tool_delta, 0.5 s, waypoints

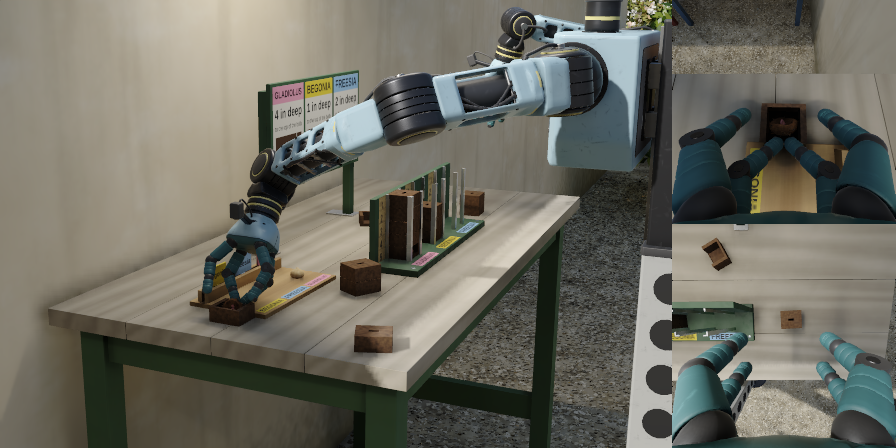R 358 259 2132, -24 97 11, 42 0 91, 74, tips 19 -45 131, 19 45 131, -19 45 131, -19 -45 131. L -161 458 1413, -27 79 -55, -90 0 43, 69, tips 18 43 131, 19 -42 131, -19 -8 131, -19 8 131. Base. Camera 498, 0 24 97, 100 0 0

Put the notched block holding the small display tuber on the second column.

R500500500500500500501t500500500i500500500m500500500r500500500 L487500505501433500501t500500500i500500500m500500500r500500500 B500500500
